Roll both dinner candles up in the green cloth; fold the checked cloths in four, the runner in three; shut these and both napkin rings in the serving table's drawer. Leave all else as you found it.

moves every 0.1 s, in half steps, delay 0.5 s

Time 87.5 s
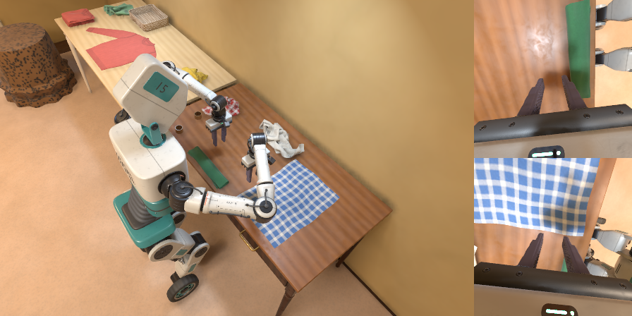C550 R528806476500600500419500441044e530756403 L485806534500600500419500441042e423725574

L501500498 B500500435
B500500431
B500500427
B500500424
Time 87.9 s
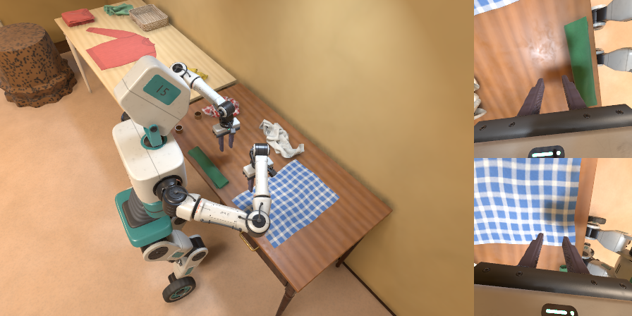C550 R529806460500600500412500452044e523756387 L495806523500600500412500452042e439725571

B500500421
B500500419
B500500417
B500500417
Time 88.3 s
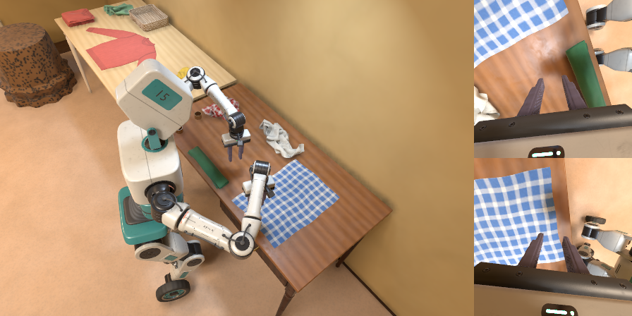C550 R528806436500600500405500470044e507756366 L507806505500600500405500470042e461725562

B500500416
B500500416
B500500417
B500500419
